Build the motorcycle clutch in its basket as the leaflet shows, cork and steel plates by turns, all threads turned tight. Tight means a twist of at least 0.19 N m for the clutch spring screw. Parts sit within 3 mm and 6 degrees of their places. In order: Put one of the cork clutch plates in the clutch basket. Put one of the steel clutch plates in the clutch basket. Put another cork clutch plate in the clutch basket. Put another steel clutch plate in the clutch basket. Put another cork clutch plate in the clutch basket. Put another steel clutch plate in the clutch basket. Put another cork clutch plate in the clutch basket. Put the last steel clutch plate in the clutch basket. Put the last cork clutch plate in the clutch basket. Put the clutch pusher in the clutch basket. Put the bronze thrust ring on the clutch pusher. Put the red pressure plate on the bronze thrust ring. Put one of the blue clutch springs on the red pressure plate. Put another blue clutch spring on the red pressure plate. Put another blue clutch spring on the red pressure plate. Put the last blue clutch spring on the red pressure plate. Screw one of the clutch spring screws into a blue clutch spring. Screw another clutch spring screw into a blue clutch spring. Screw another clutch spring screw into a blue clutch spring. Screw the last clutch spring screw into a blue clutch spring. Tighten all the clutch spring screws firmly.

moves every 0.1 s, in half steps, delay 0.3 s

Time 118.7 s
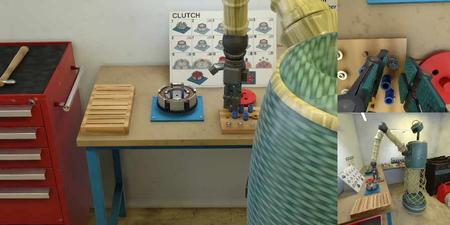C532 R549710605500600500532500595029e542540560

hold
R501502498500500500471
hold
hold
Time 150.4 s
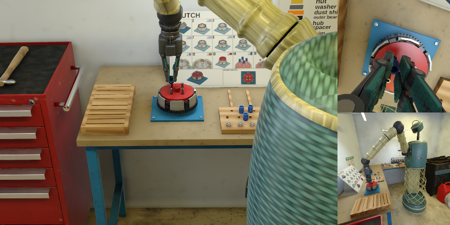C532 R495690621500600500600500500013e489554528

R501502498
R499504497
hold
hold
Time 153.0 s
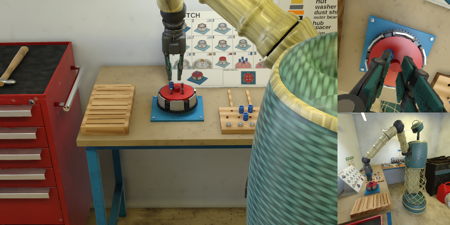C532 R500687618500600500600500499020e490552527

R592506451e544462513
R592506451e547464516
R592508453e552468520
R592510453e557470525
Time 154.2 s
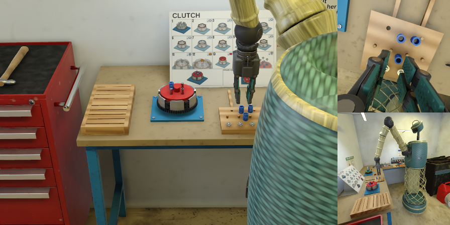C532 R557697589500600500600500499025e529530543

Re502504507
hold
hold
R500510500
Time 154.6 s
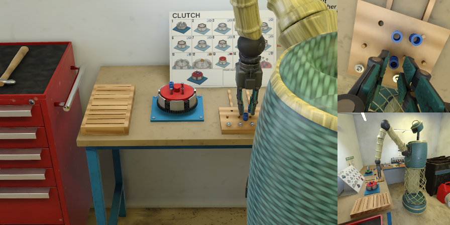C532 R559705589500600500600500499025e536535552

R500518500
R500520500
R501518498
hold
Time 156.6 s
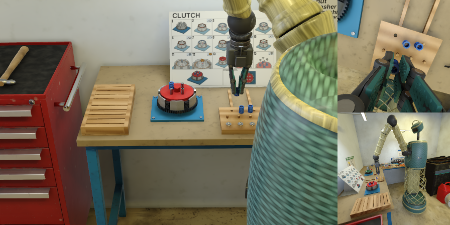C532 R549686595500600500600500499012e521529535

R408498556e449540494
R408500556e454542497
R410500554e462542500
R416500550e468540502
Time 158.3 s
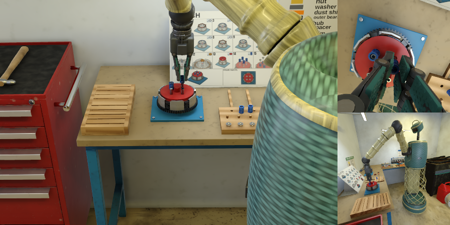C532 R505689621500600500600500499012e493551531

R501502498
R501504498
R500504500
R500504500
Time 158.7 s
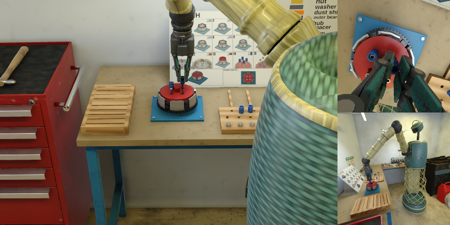C532 R505690621500600500600500499012e493552532

hold
hold
hold
R499498497
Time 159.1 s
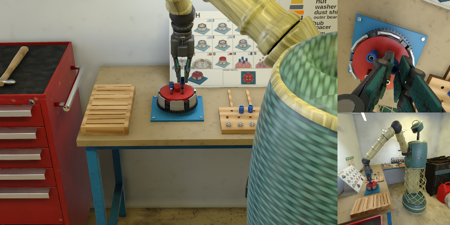C532 R506691621500600500600500499012e493552532

hold
R499498497
R499498497
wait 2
R501512498
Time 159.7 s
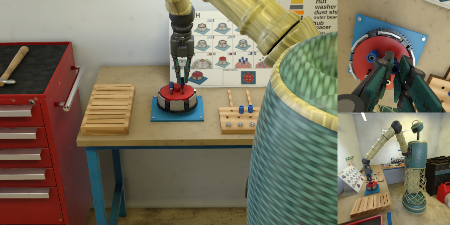C532 R505691621500600500600500499012e493552532

R501524498e495518509
R499520497
hold
hold
R501498498
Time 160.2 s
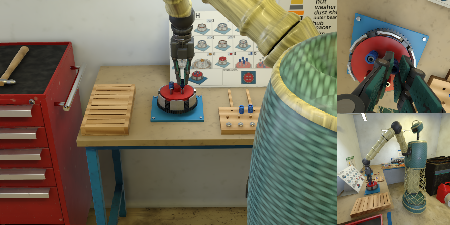C532 R505693621500600500600500499012e493554533

R501498498500500500510
R501500498500500500508
hold
hold
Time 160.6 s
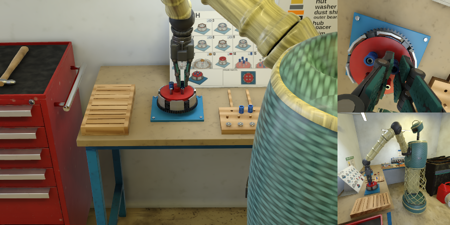C532 R505694621500600500600500499012e493555533

R500494500
R500472500
R503452497500502500500
R516454491500514500500
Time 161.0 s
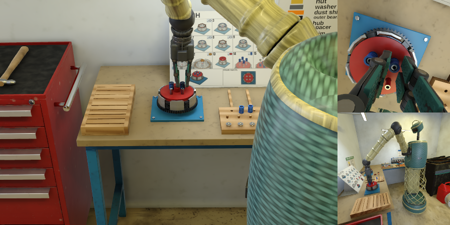C532 R505695621500600500600500499020e493555533

R532470485500526500500
R539488484501532498500e494494485
R544498483501534498505e489502488
R544502483503536499500
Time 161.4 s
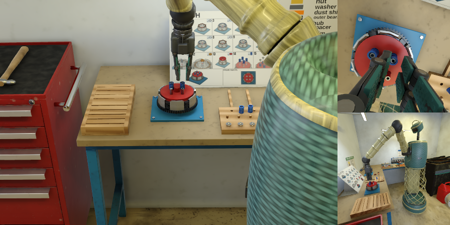C532 R507687620500600500600500495020e493550530

R544500481503536499500
R545500479500536500500
R542500480500536500500
R544502483501536498500e494506498
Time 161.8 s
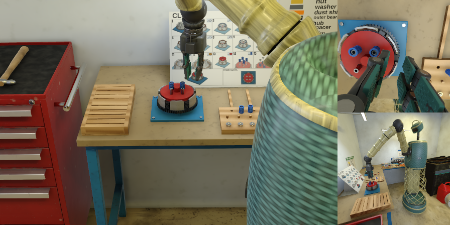C532 R516686617500600501595500469025e492549528

R544504483501536498500e492508497
R542504480500536500500e497508503
R547504480500536500500e499506504
R546506482500536500500e502506507
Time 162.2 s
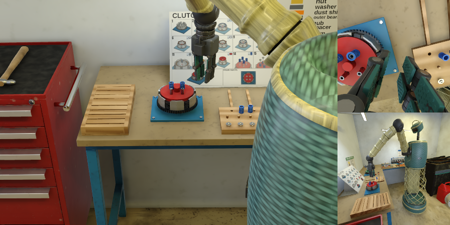C532 R526686613501600502583500444025e492549527

R544508481500536500500e501506509
R542506482500536500500e503506511
R542506482497534501500e504506512
R544508481497534501500e506508515
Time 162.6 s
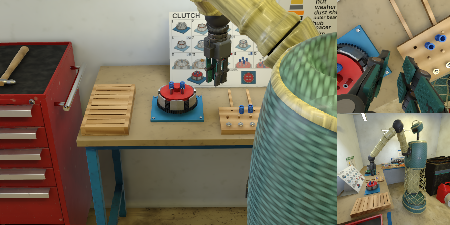C532 R536688609501600502564501424025e492550528

R544508481500536500500e506508515
R544510483500536500500e507508517
R542518480499534502500e509514522
R535540484499528502500e510524533
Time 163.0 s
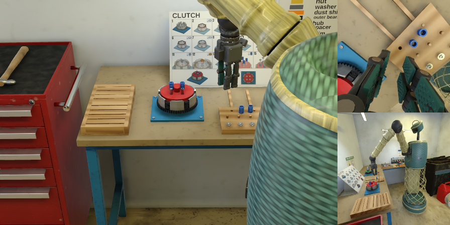C532 R546690605500600500541500409025e494551531

R527560490498522499500e511532542
R515560494498512499500e509532537
R505546497
R499522497
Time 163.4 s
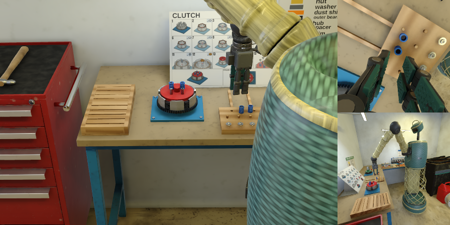C532 R555695601499600500517500401025e496554536

R501504498503500499500
hold
R501498498500500500500
R501502498
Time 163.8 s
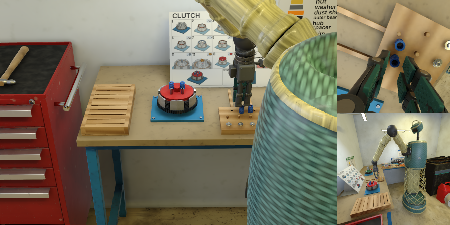C532 R556705601499600499512499401025e497560543

R501510498
R501518498
R501520498
R503518499
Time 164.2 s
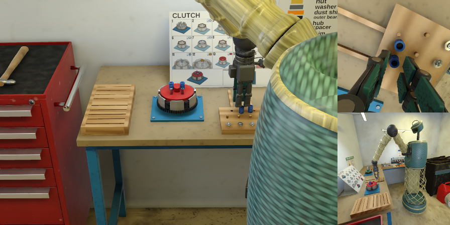C532 R557705600500600500512500401025e497560543

R503510499
hold
hold
R499498497500500500475
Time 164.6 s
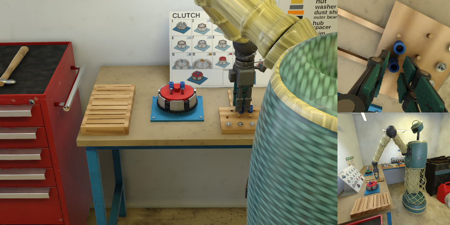C532 R557709600500600500512500401025e498562545

hold
hold
hold
R500494500
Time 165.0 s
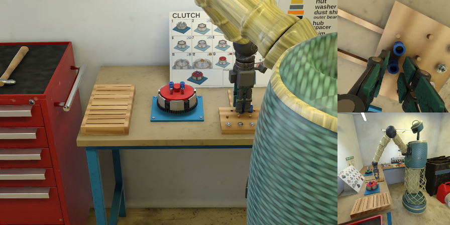C532 R557710600500600500512500401023e498562545

R500472500e492488485
R498446499e487474468
R483426501502502501500e482462452
R465416503499504502500e475460441
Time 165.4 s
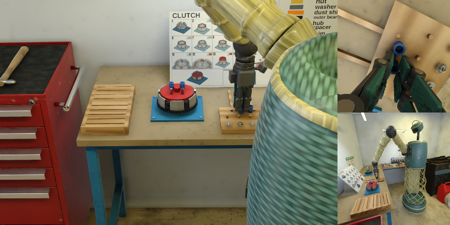C532 R557709600500600500512500401013e498562545

R445414507499504502500e470464433
R431424511499504502500e466474432
R415444514499506502500e462492437
R402466516499506502500e460508444
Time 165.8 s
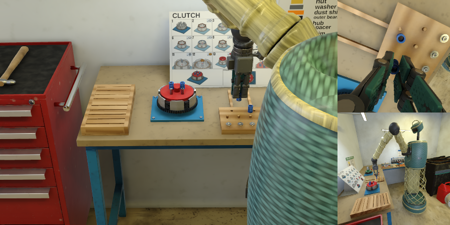C532 R554697601499600501511501401013e495554535

R395484518498504499500e457520452
R392496519501504498500e459528459
R392500519500506500500e462530462
R396500516500506500500e465532467
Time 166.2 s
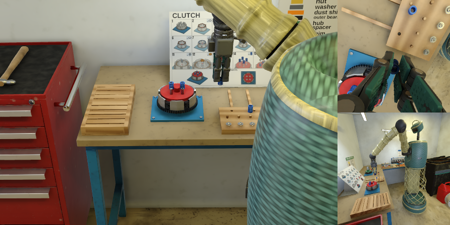C532 R535682604498600500506500400013e486552521

R402498516500504500500e470530471
R411502515500504500500e475528479
R433512511e482526490
R456522506502502501500
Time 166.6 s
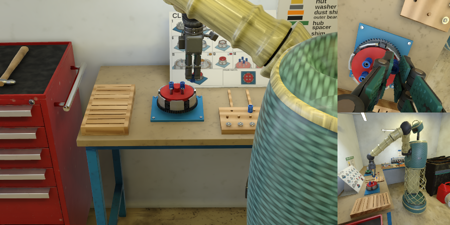C532 R511681608500600499502499400013e477559512

R478532503
R494534500
R502520501
hold
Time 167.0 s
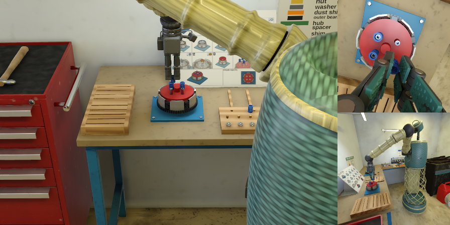C532 R496684611500600500500500400013e472565509

R501498498
hold
hold
hold
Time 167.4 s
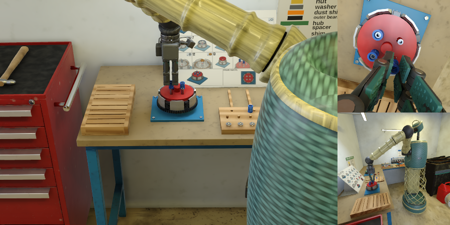C532 R495689611500600500500500400013e472568511

hold
R502500501
hold
hold
hold
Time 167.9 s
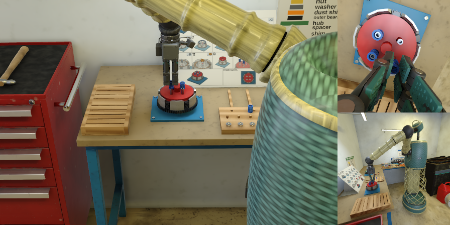C532 R495689611500600500500500400013e472568511

R498500499
R498502499
R500504500
hold
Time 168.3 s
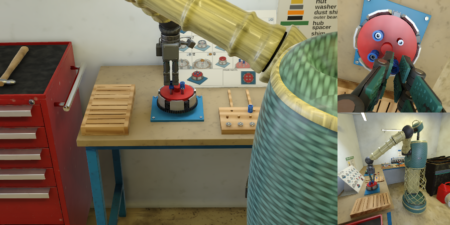C532 R495689611500600500500500400013e472568511

R501502498
R501504498
R501504498
R500504500
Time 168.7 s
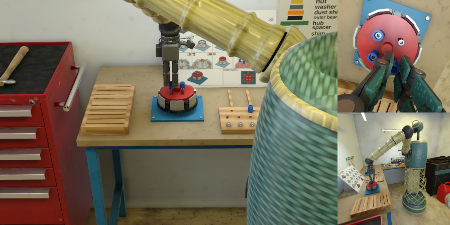C532 R495690611500600500500500400013e472568511

hold
hold
hold
R501506498
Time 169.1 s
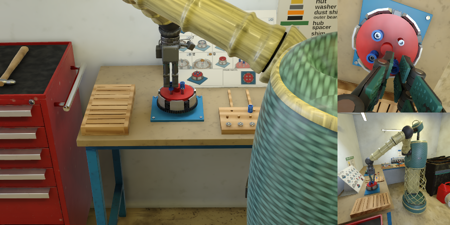C532 R495691611500600500500500400013e472569512

R501514498e496512501
R500518500e495514503
R500516500e497510503
hold
hold
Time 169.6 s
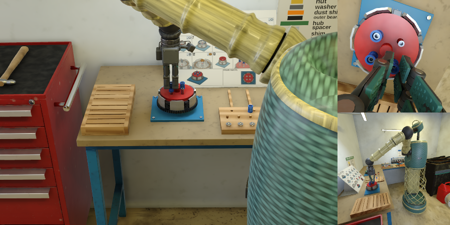C532 R495693611500600500500500400013e472570512

hold
hold
R500498500500500500510
R500500500500500500508
R501500498
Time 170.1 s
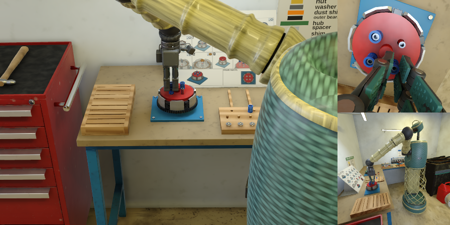C532 R495695611500600500500500400013e471571513

hold
R501494498
R501474498
R503452499502498501500
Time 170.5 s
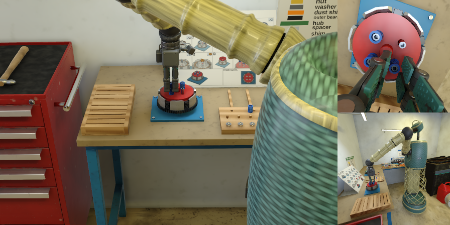C532 R495695611500600500500500400021e471571513

R520454496502488501500e511468491
R540472492500474500500e516470503
R551490492498468499500
R553498492500466500504
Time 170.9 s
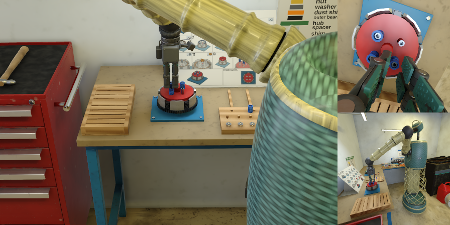C532 R496690611500600501500501400021e472568511

R556502491500464500500
R554500490500464500500e526474523
R554500490501464498500
R554500490501464498500
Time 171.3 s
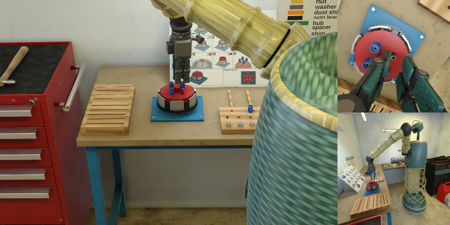C532 R506686610499600501522501403021e477561514

R556502491500466500500
R558502492500466500500
R558502492500464500500e535476528
R554502490500464500500e535478527
